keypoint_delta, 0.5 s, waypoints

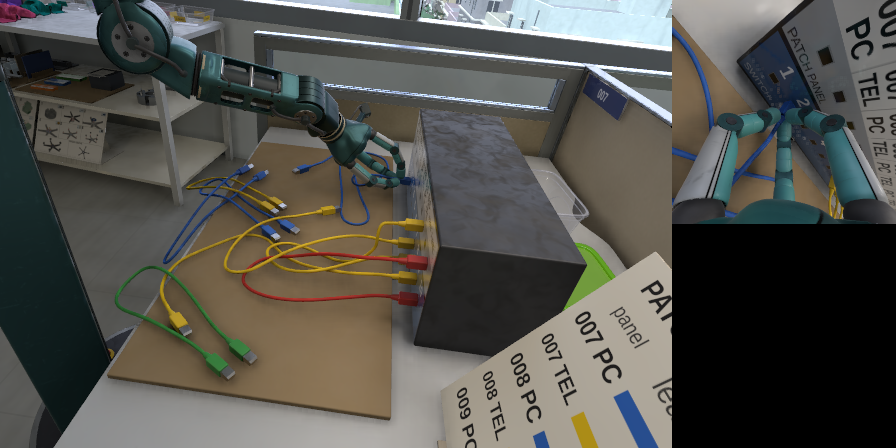R 146 389 739, 83 54 -10, 16 -42 -89, 6, tips 0 -14 151, 10 6 151, -8 4 152. Base. Camera 442, 4 57 82, 100 -7 0

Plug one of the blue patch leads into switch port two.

R498501501502498496500503506t500508496i489493494m511494493 B500500500
